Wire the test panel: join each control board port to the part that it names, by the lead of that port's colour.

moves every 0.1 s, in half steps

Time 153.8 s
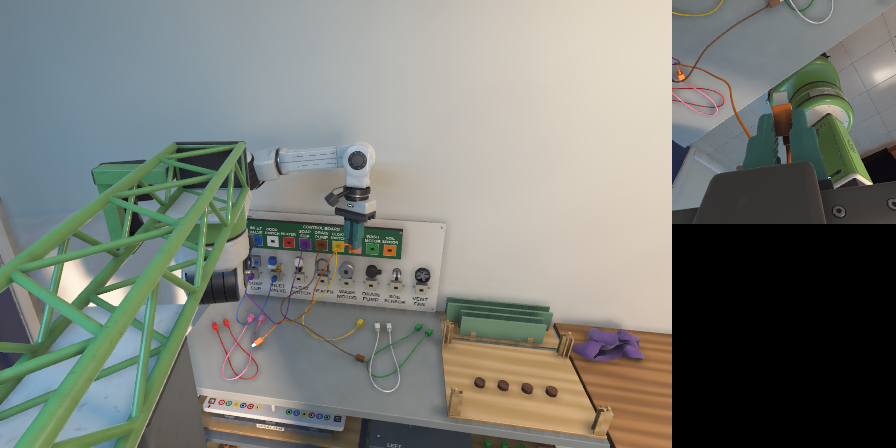C524 R511624492494599488583498444014e436581517

R503442503492486509500
R503456500493490507500
R501472501496494504500
R501488501
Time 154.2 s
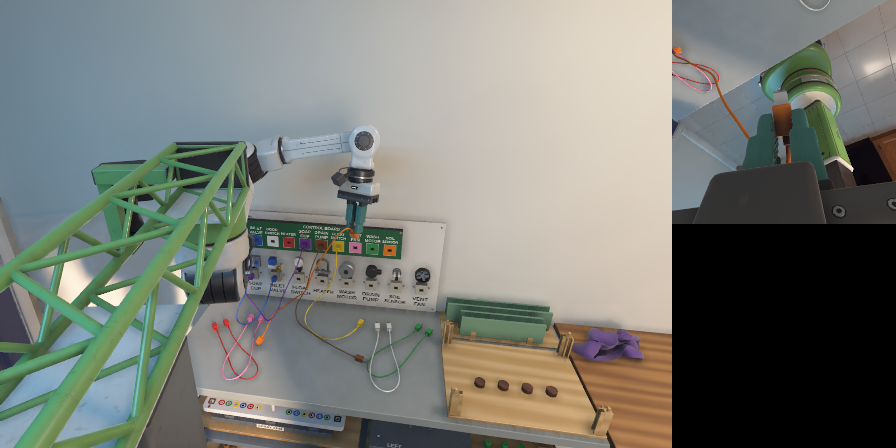C524 R512614493490598482587500451014e438576516

hold
hold
hold
hold
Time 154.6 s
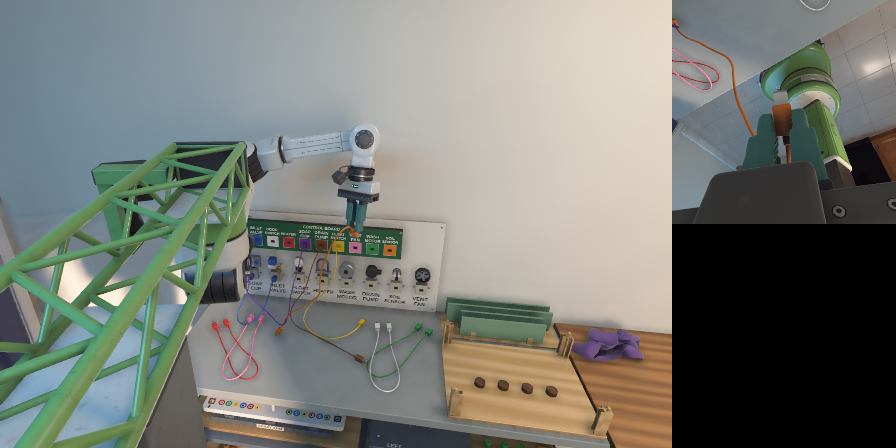C524 R512614493490598482587500451014e438576516

hold
hold
hold
hold
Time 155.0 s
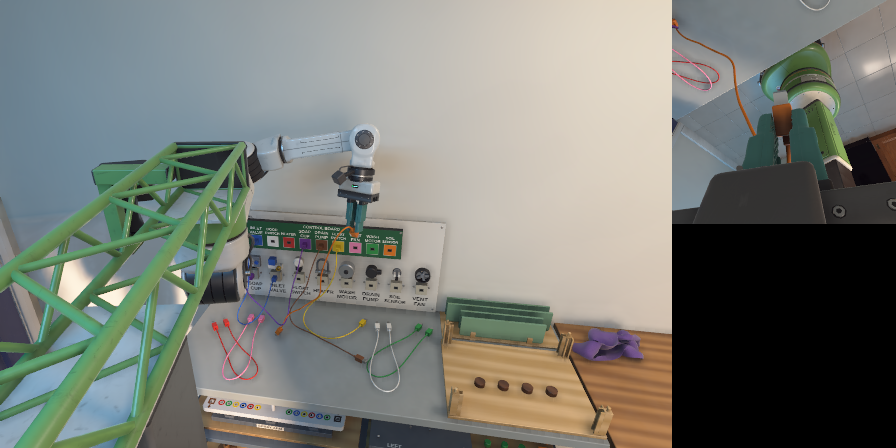C524 R512614493490598482587500451014e438576516

R492494509504502496500
R479488519510506490500
R463478536515514481500
R452472548520520473500
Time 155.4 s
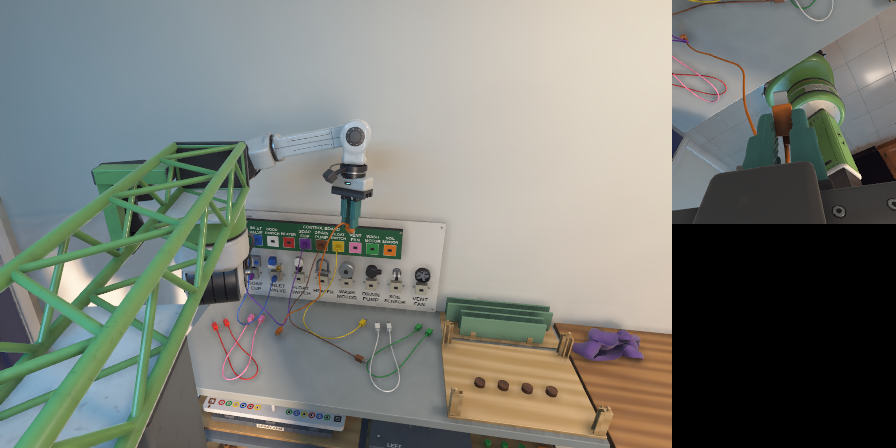C524 R508612497496599489584497446014e431575515

R442466558525522468500
R439464561526522467500
R439464561527522465500e387530473
R438466560527522465500
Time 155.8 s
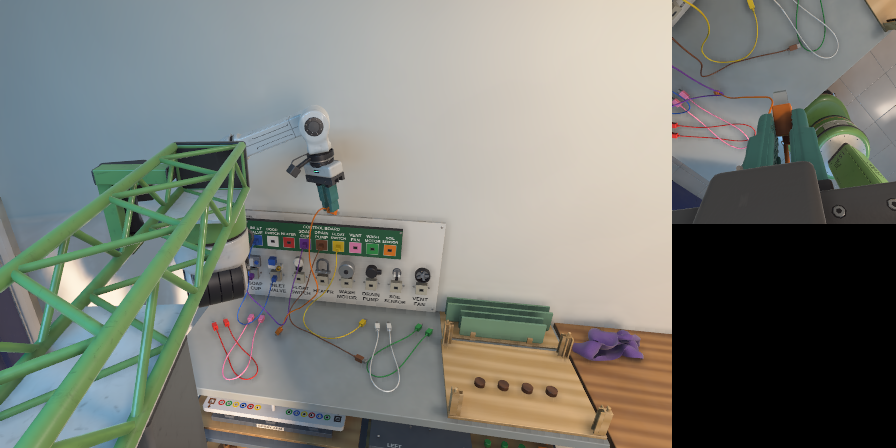C524 R495604509521598506572489432014e408580511

R437468561527522465500
R438474565527522465500
R438480565527524465500
R438482565526524467500
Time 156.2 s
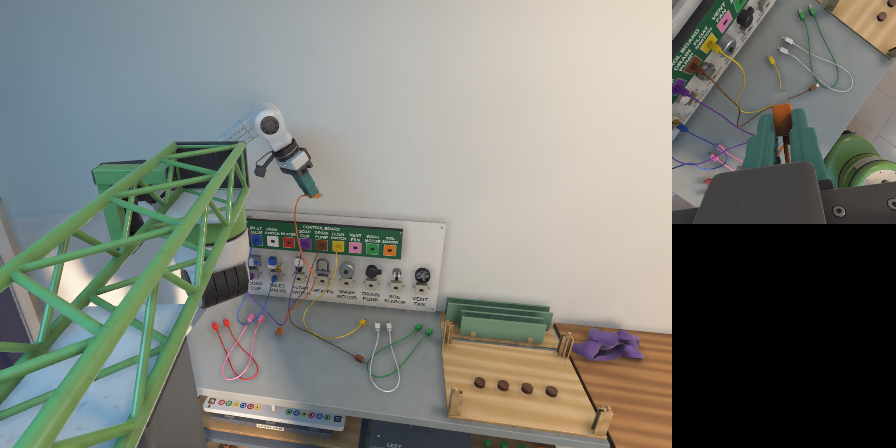C524 R482599523547586519556487418014e388597505

R438484568526522467500
R440486567526522467500e458598466
R442486561525520468500e469590468
R448484555525520471500e487580476
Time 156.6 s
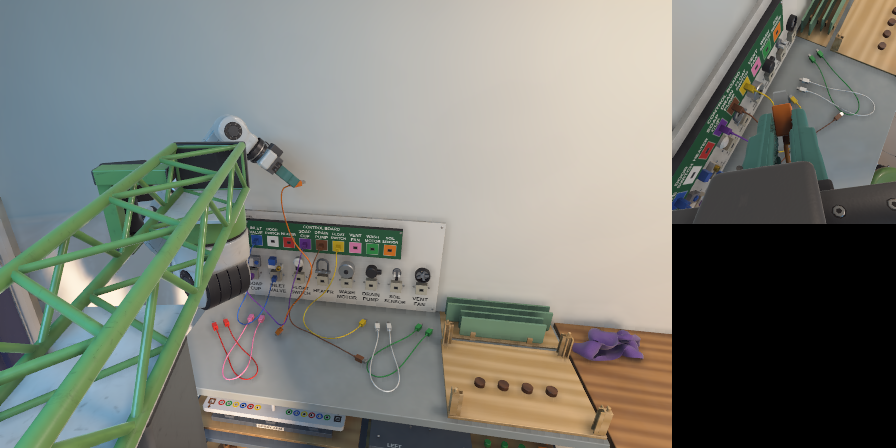C524 R469596537570568523540491409014e379617498

R457482548523518472500e498566484
R464478541521516475500
R474470528515512481500
R485460516511510486500
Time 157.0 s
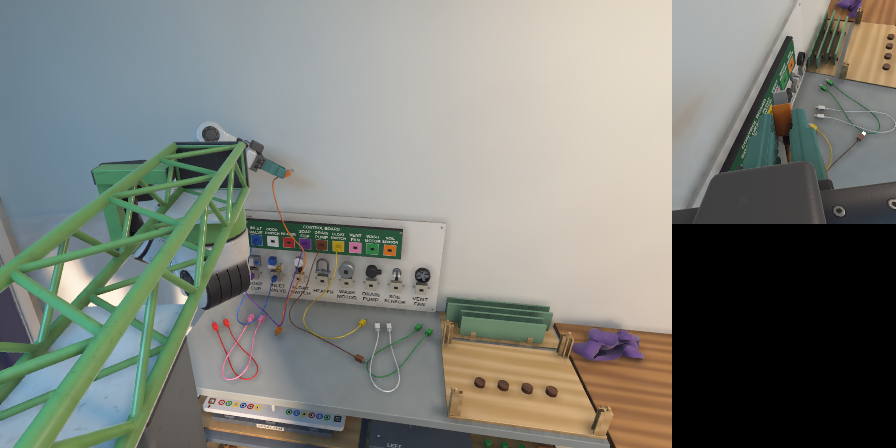C524 R461591546583551523527499404014e380628496

R493456510
R497454506
R500452500
R500452500
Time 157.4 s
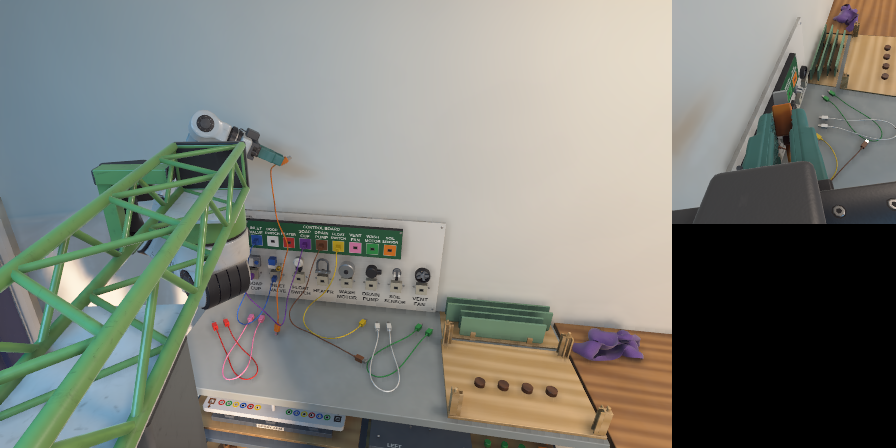C524 R460581547585548522525500403014e381622498

R500452500e500462506
R500454500e500460506
R501452499e502458507
R501452499e504460507
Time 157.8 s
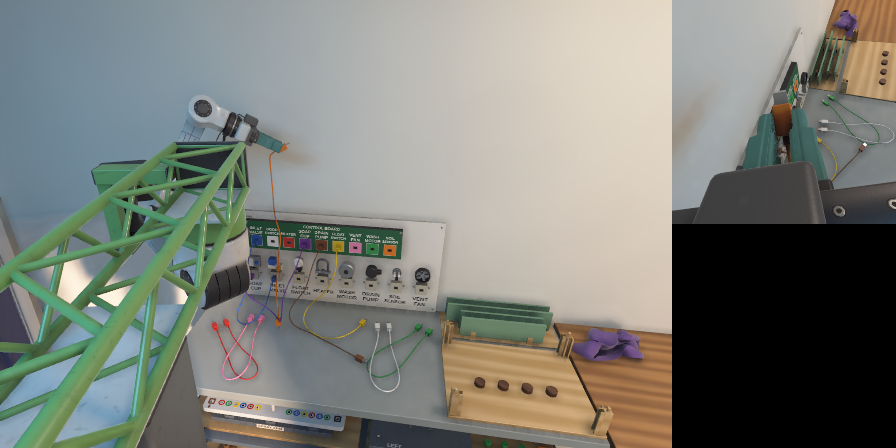C524 R460572547585548522525500403014e381613500

R501450499501500499500e506458508
R500452500
R500456500
R500452500
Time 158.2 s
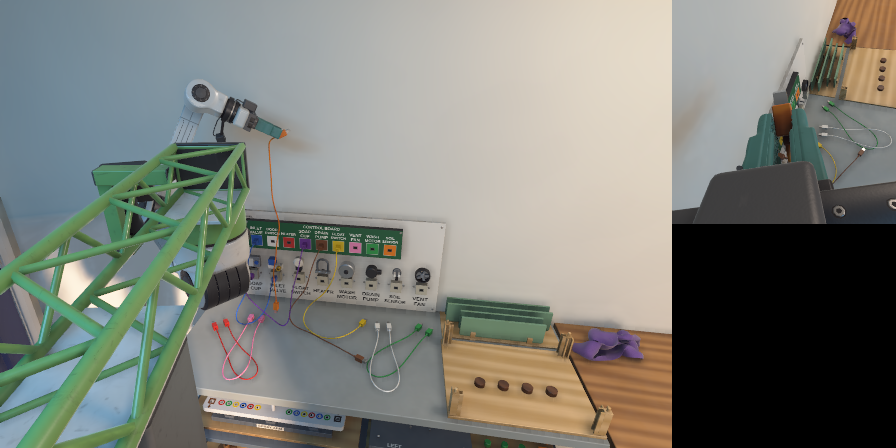C524 R460561547585547522525500403014e383605502

R501456499
R501460499
R501470499
R500482500
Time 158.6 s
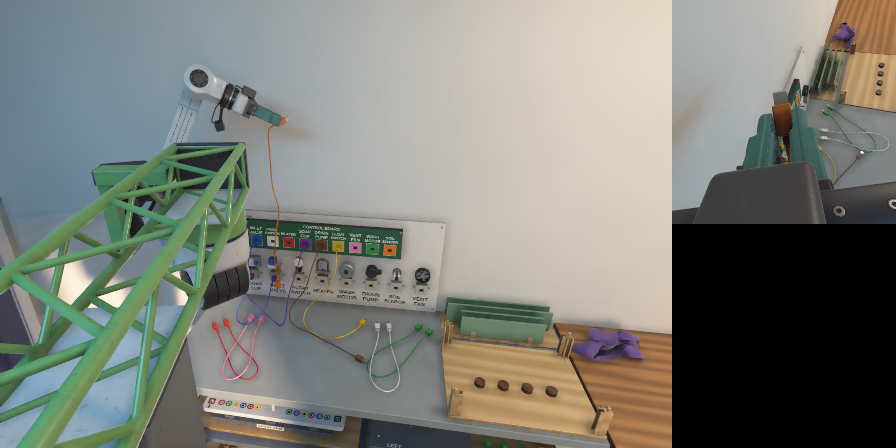C524 R460553547585547522525500403014e385598502

R500492500
hold
hold
hold
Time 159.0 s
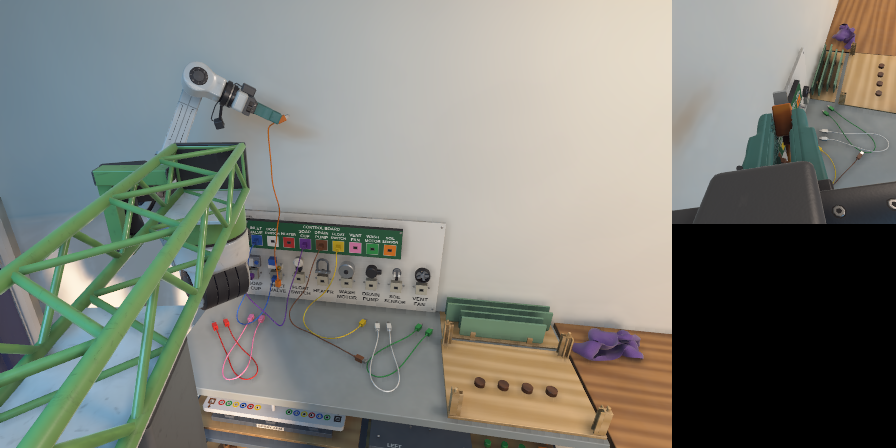C524 R460552547585547522525501403014e385597502

hold
hold
hold
hold
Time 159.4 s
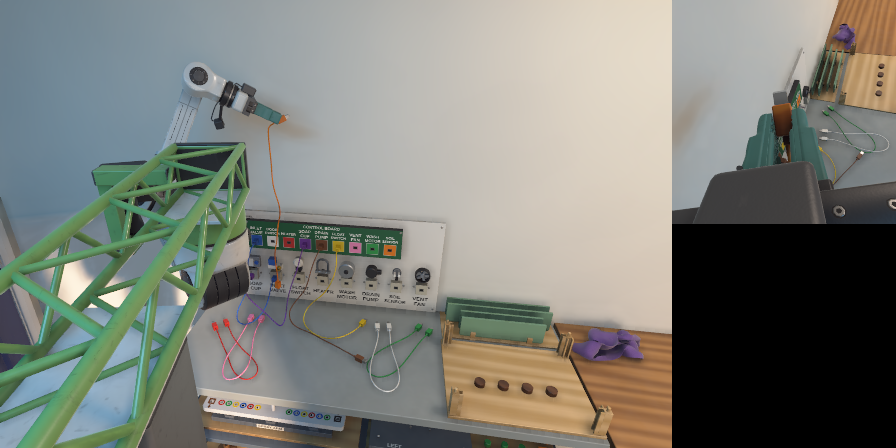C524 R460552547585547522525501403014e385597502

hold
hold
hold
hold
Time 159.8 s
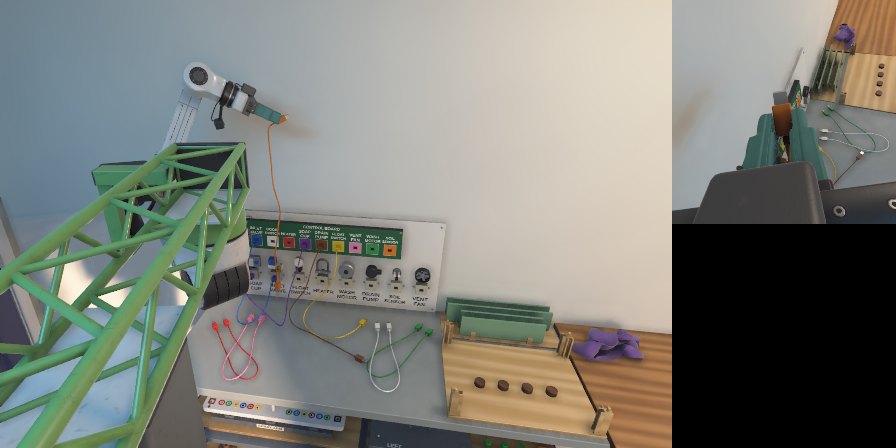C524 R460552547585547522525501403014e385597502

hold
hold
R500498483
R500496459e484498488
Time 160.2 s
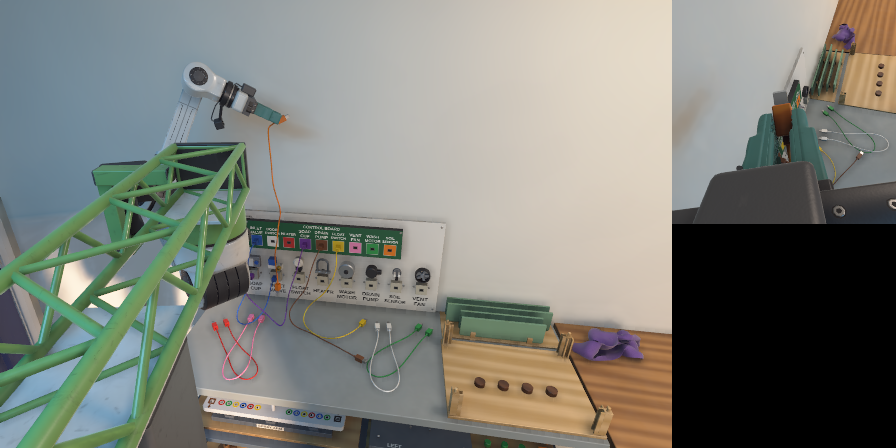C524 R460552546585547522525500403014e385597502

R506492423e473504480
R515492396e480508486
R532498382499500501500e494510497
R548510383496502502500e503506503
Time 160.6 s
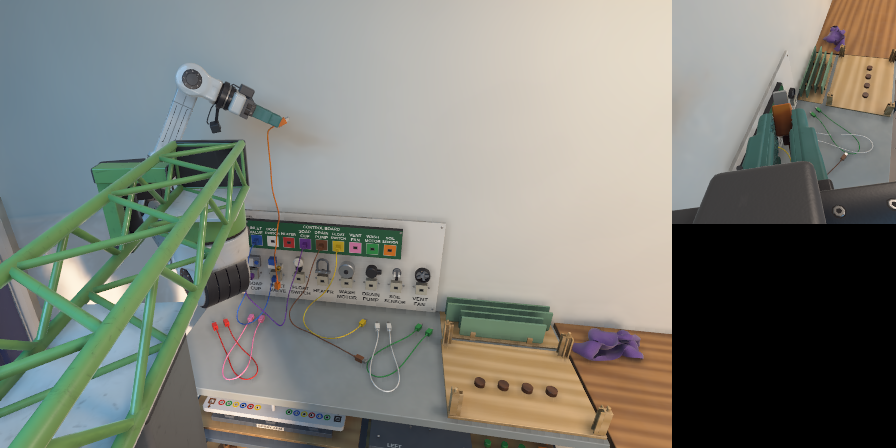C524 R463551526585547523526501403014e381598499

R566528392492500503500
R578544406486500503500
R584566425480498506500
R582584443476496511500
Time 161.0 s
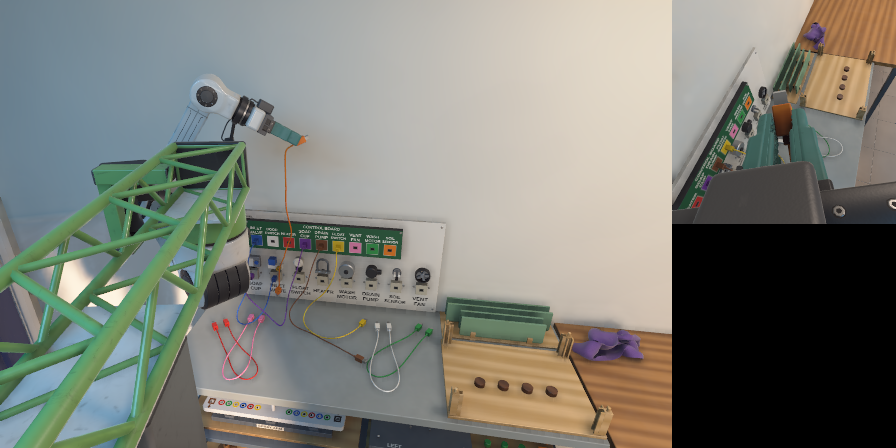C524 R478560507583552520527493404014e383598501

R577598454475494512500
R571606460475490515500e523502516
R563610466474488519500e520494514
R556614464475486521500
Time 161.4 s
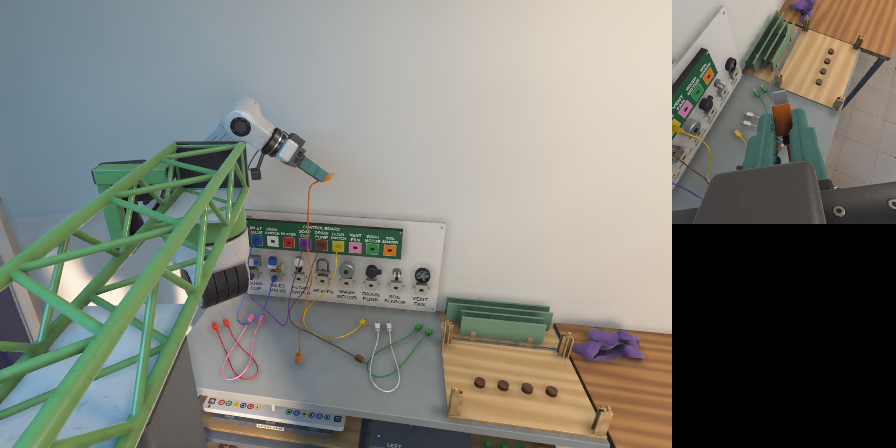C524 R493582498576564514535479409014e388598505

R550616465478484523500
R547616465481480523500
R543614466484478526500
R542614468487478526500e562458525
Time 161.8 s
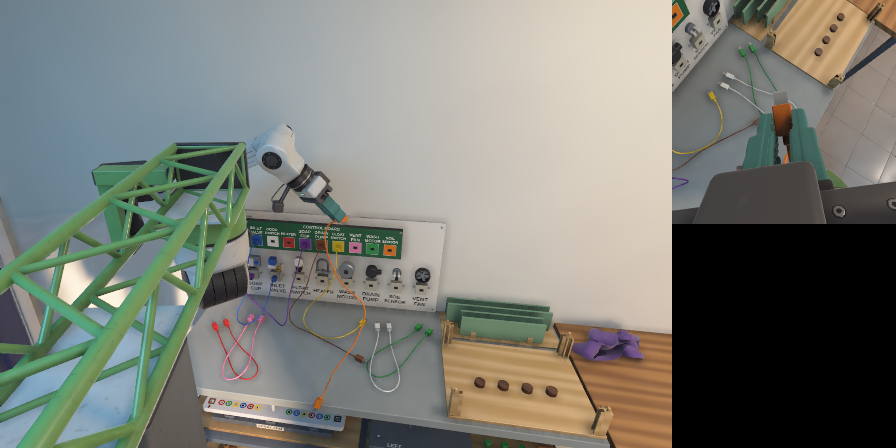C524 R504607491562577514552473419014e397595509

R544612470491476527500
R547612473495474526500
R550610479498472526500
R555608486501470523500
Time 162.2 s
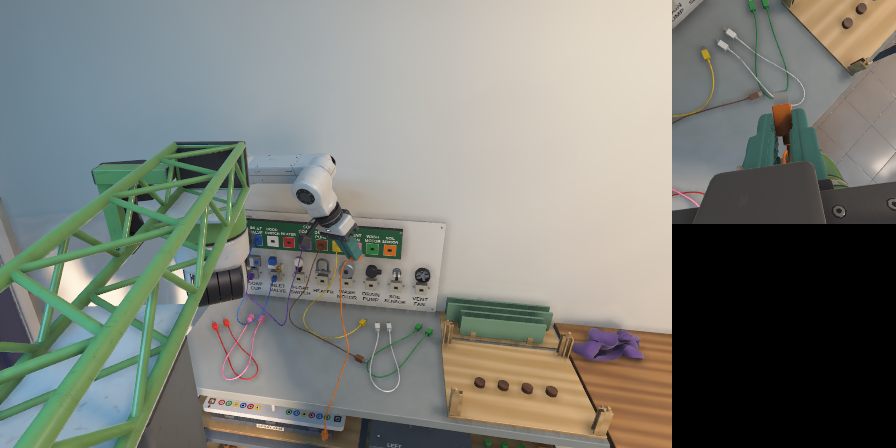C524 R514632485543588520570482431014e418586516

R558606497503468520500
R561606505509468517500e645504510
R563604518512468514500
R564602528514468511500
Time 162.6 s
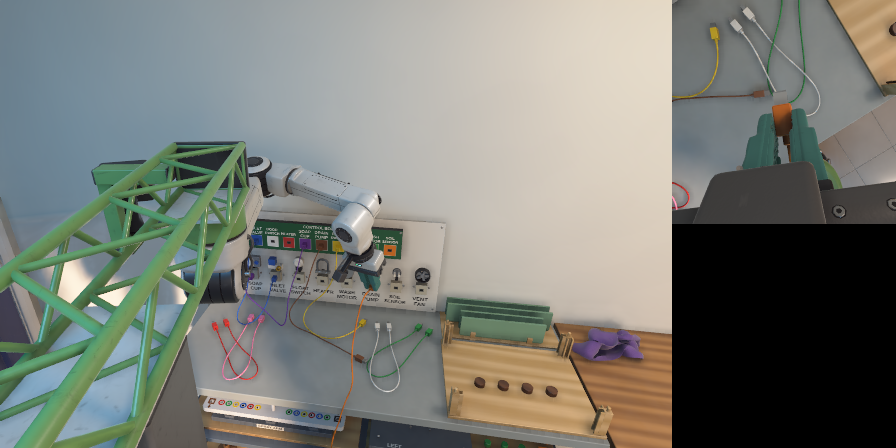C524 R527655486525591533586495449014e449587518

R563600543516470507500
R560596556517472502500e585554489
R553592572517474500500e562554490
R548588584517476497500e544556492
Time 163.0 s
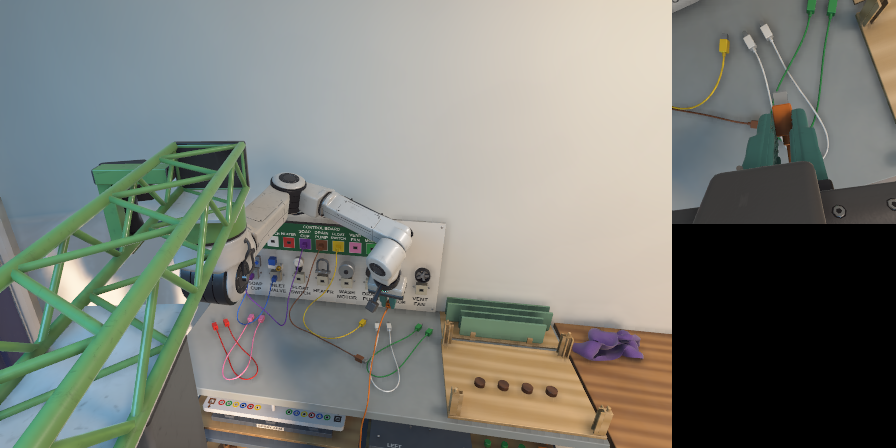C524 R538673496514588546594503466014e468598516

R541582594515480492500e527556495
R533574602514484491500
R527568611511488494500
R522560617508490494500e497538500
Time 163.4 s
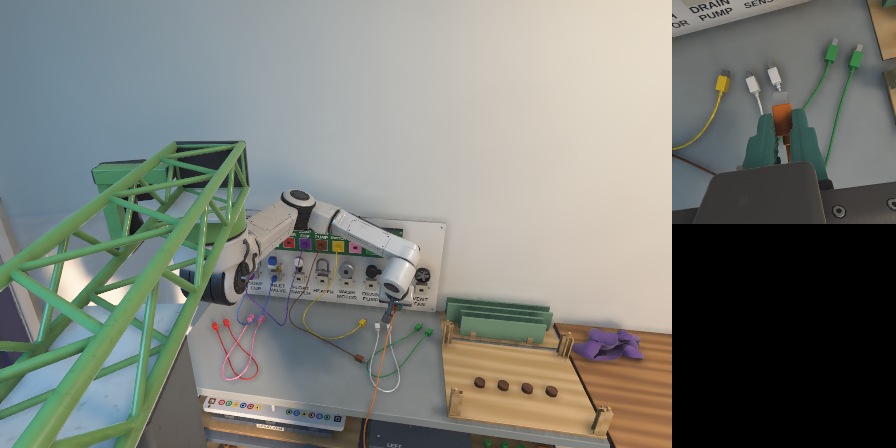C524 R547692519510581558598502480014e472610515

R518552621505494494500e494534500
R516544623503498497500e494530500
R513538617e496530499
R513526606e504528496
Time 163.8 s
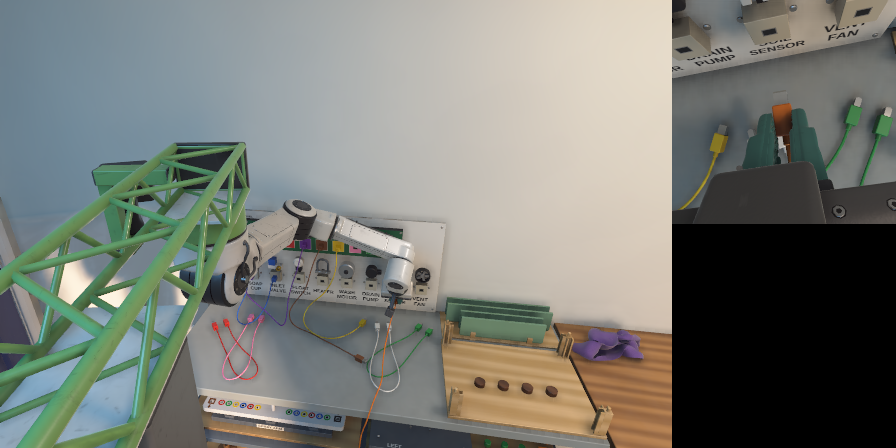C524 R551703544509579560599501483014e472617515

R509514580
R507506551
R502502524
hold
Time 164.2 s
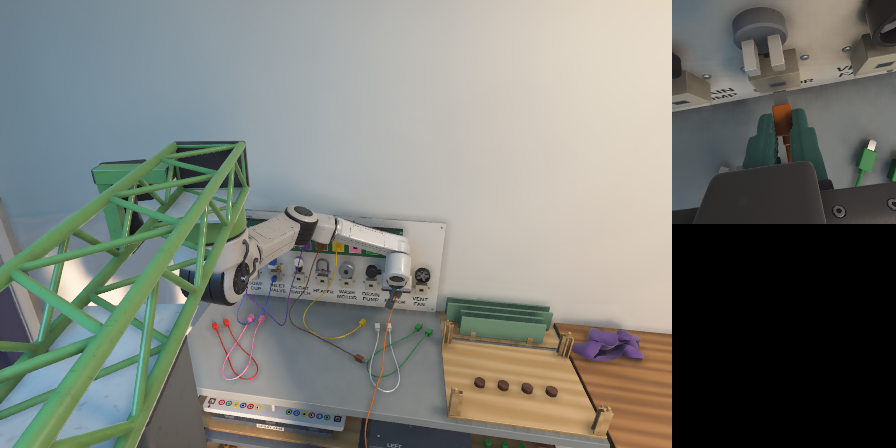C524 R552705556510579560599501483014e473620514

hold
hold
hold
hold
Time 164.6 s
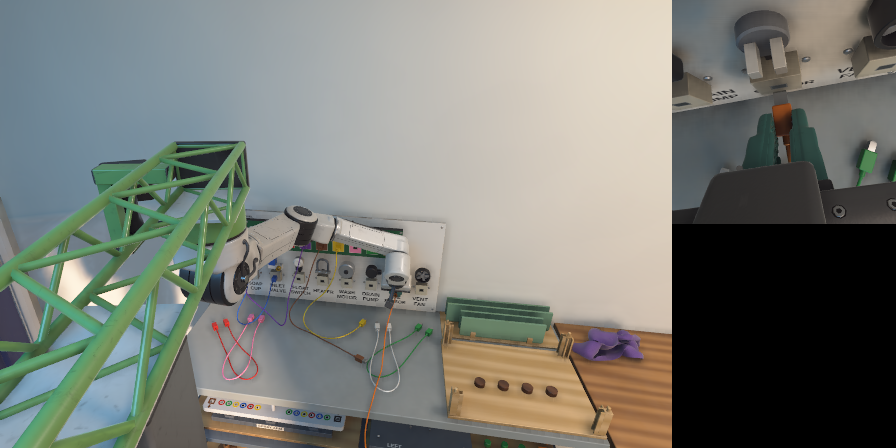C524 R552705556510579560599500483014e473620514

hold
hold
hold
hold
R501498501
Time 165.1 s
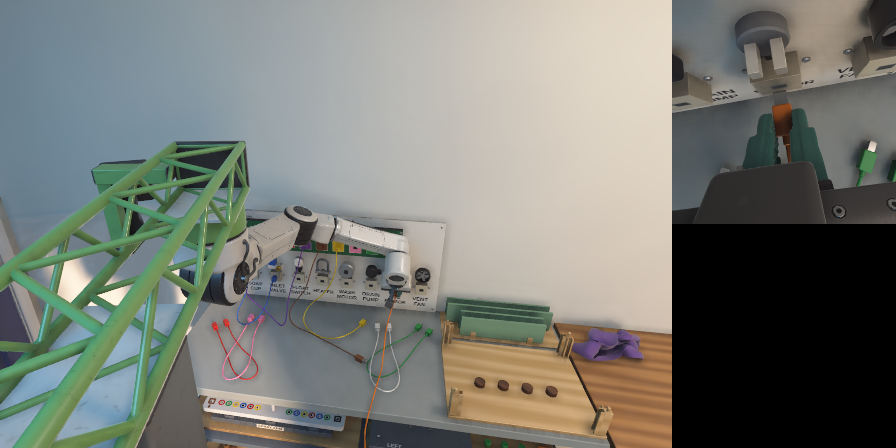C524 R552705556510579560599500483014e473620514

R500498503500498500500
R500498506
R502498510
R502498513
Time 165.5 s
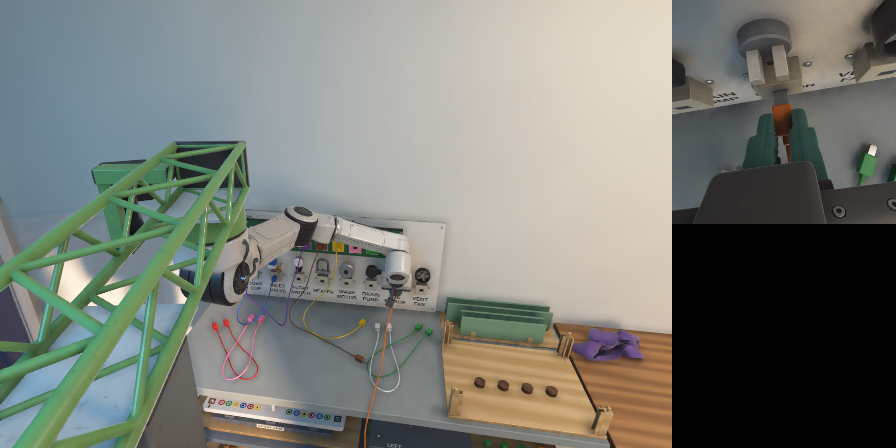C524 R552705557509579560599500484014e473620514

R503500511
R502500513
R502500516
R502500516
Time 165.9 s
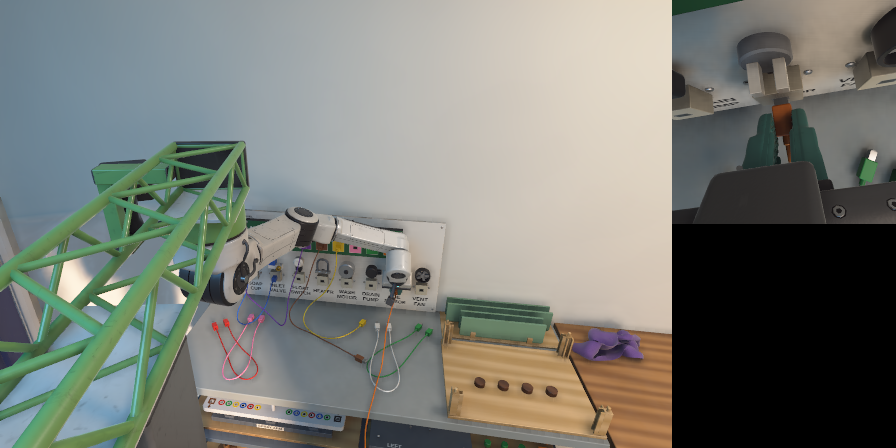C524 R553704559509580559599500484014e474621514

R502500518
R503500523
R504500525
R504500525
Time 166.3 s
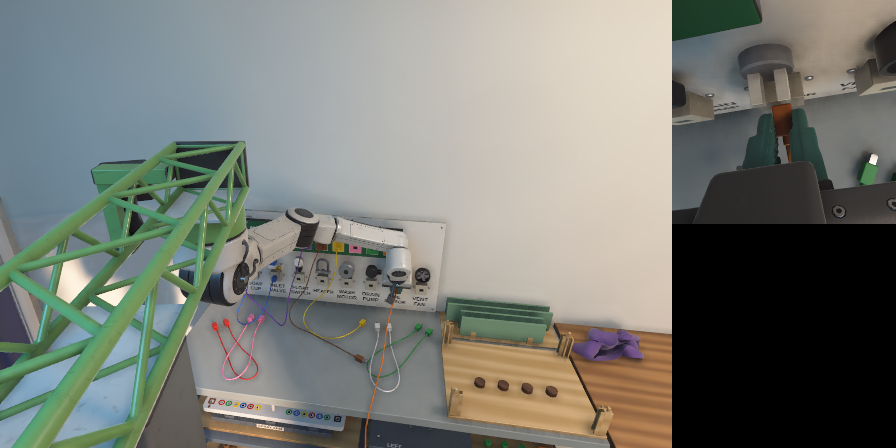C524 R553704560509580559599501484014e474621513

R504500528
R504500534
R501502501500500500500
hold
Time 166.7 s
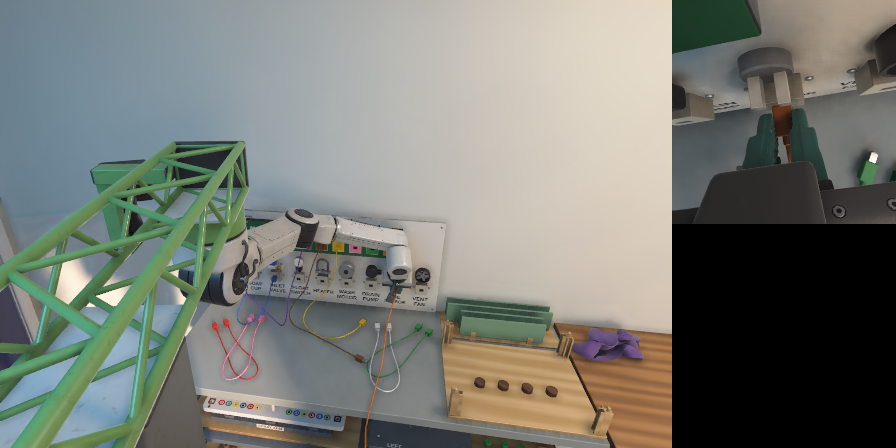C524 R553704560508582557599501484014e474622513

hold
hold
R500502503
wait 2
R500502500
R500502497
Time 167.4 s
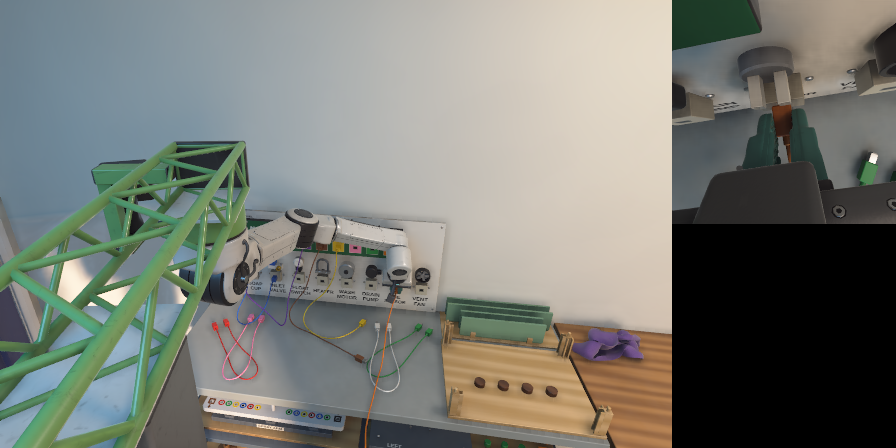C524 R553704560508581558599501484014e474622513

hold
hold
hold
R500502497500500500515
hold
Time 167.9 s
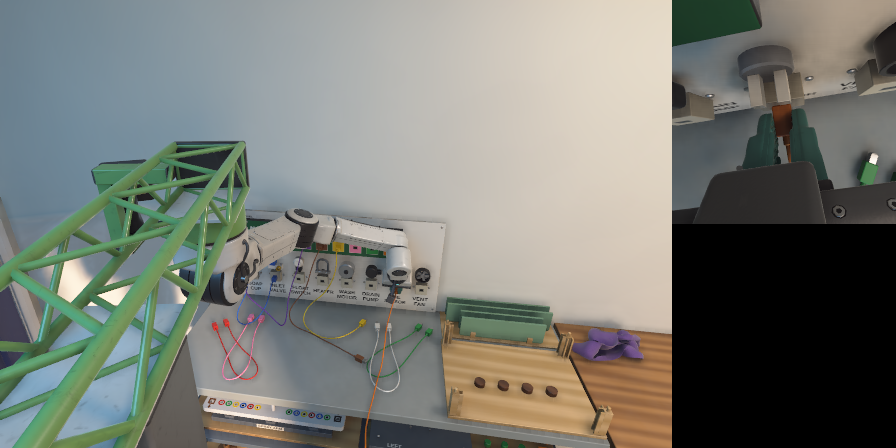C524 R553704560509581558599501484014e474622513

hold
hold
hold
hold
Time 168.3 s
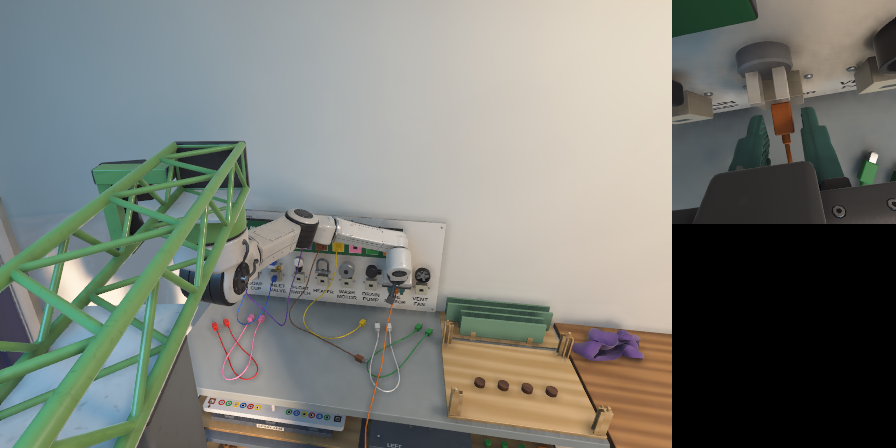C524 R553705560509581558599501484029e474622513

hold
hold
R497486486501500499500
R492472468506500497500
R484448444504502498500e471452516
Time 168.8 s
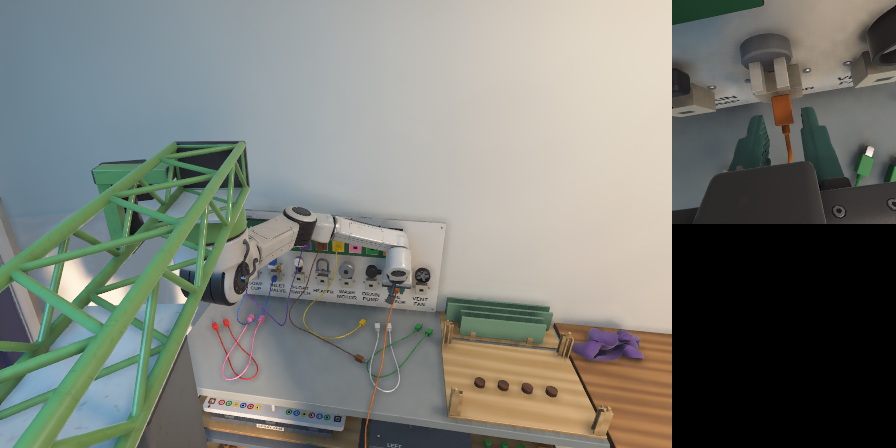C524 R552702556510580559599500484029e472620514

R477434429500508503500e467436518
R471440431495528511500e455440518
R472458443492550520500e448450517
R473476453491564524500e448460514
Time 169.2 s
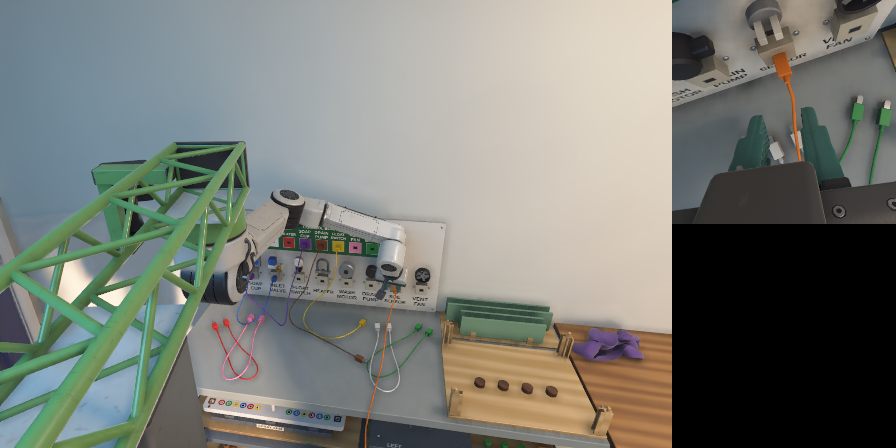C524 R548691544514581556595504470029e463608518

R477486454491568521500e451468511
R479494450491568519500e451474508
R479496450492566517500e456476505
R479498447493566516500
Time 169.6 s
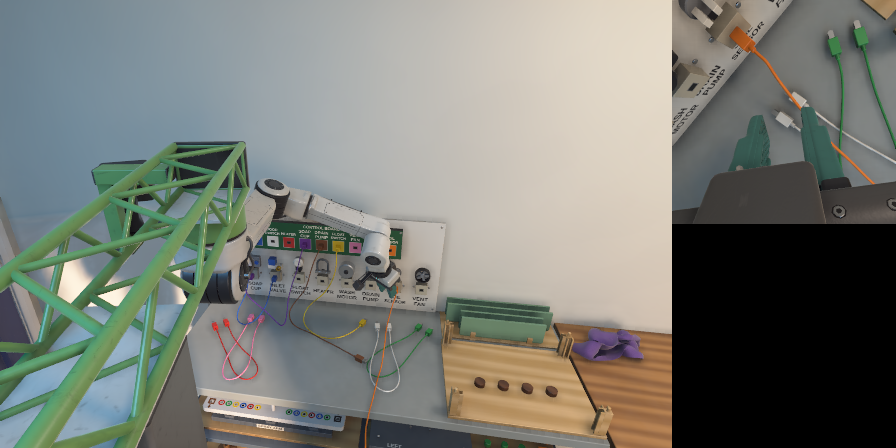C524 R543689534525587542569514429029e453602520

R479500444493566516500
R480502443495566514500e468488502
R481504441495566511500e470492502
R478506438496566510500e470498502
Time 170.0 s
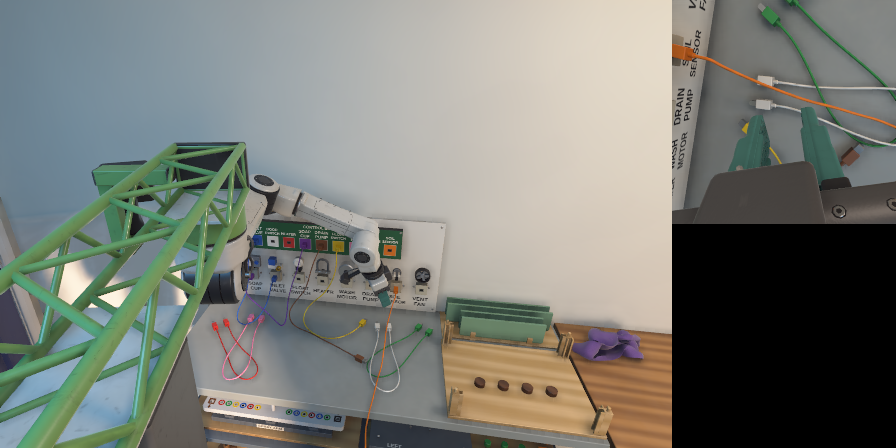C524 R538689520532592522520516403029e446599521

R478508436497566511500e476506502
R478510436499566510500e486504500
R480510434499568510510
R478510436499568510500
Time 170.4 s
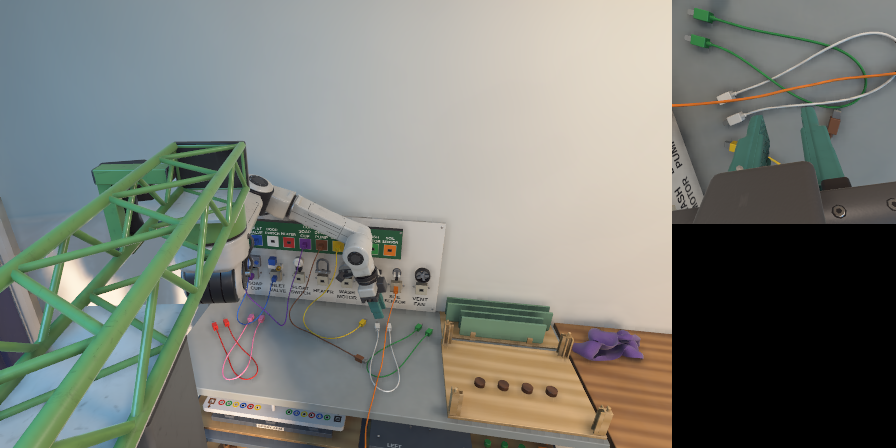C524 R533691507532595505471514405029e442600521

R478512433499568510500
R480516431499568510500e507516501
R478518430499568510500e520514499
R480520431499570510500e525518499
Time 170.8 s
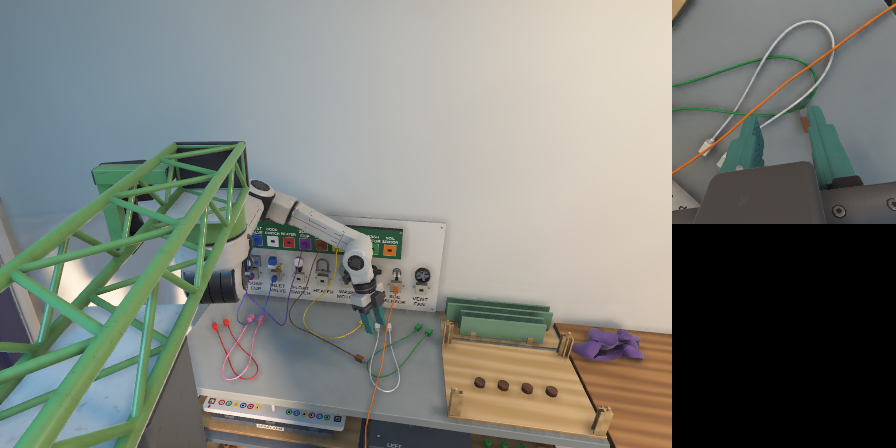C524 R529694492523597490429510431039e443603521

R478522430499570510500e532522498
R478528430499570510500e538522498
R477534431497570509500e542522496
R477542434497564509500
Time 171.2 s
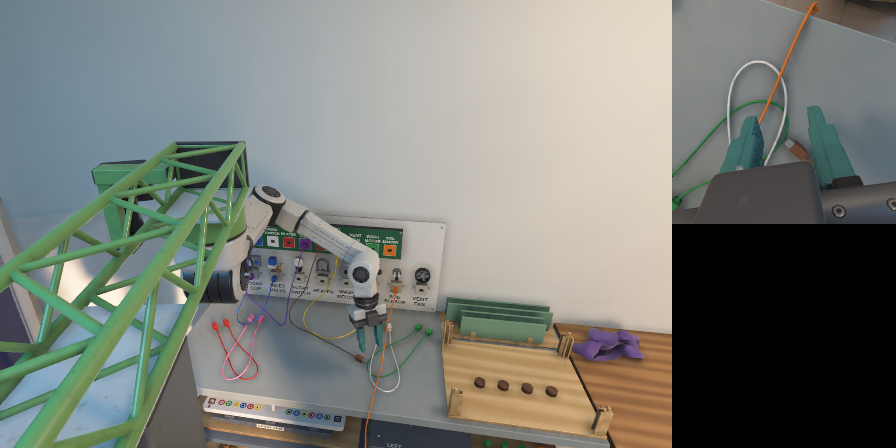C524 R524700478509598481403504475039e451608520

R478546438499554507500
R485544455499534504500
R489534476499516501500
R494520489
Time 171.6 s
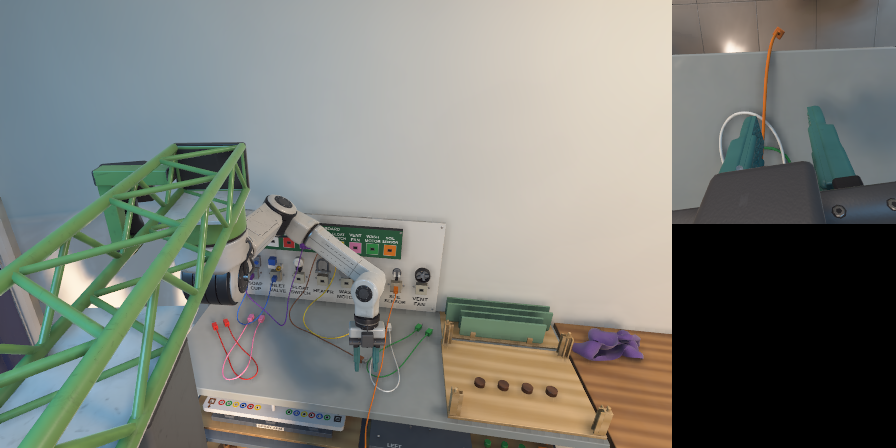C524 R520709468500598479400500503039e458615519

hold
hold
hold
R504508496500500500482
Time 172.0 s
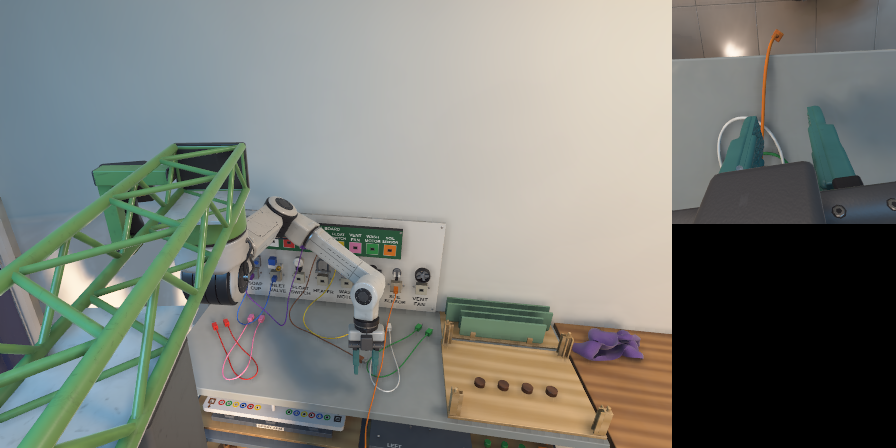C524 R520710467500598478400500503039e458616519

R512520490501504501500
R522538480503514500500e546522486
R529552472503522500500e557532480
R522564477503526500500e555540477
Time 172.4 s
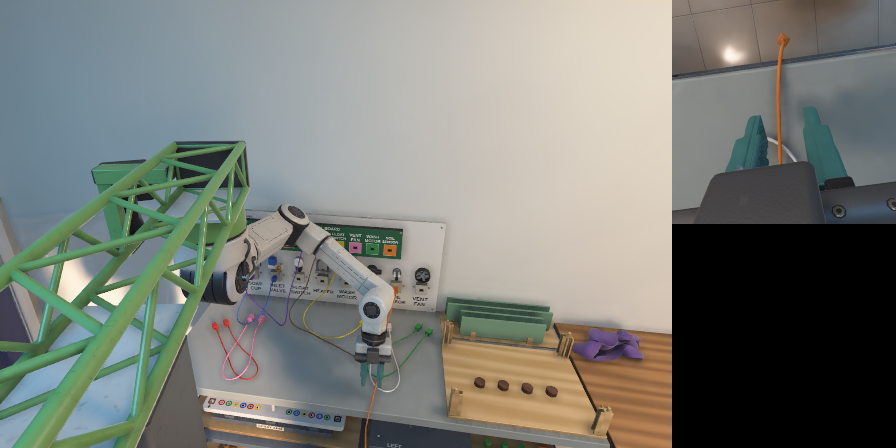C524 R525719463497598480401500514028e466620516

R512564487504524498500
R505548494504516498500
R501530499
R500514500500502500500
